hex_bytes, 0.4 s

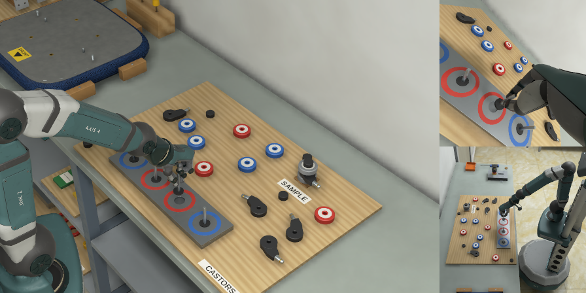R -100 1165 1204, 0 100 0, 74 0 67, 0, tips 15 37 124, 17 54 126, 6 45 63. Base. Camera 1264, 0 66 75, 100 0 0

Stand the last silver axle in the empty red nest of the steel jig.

80581590A800800800FFF800800800800800800800800800800800800
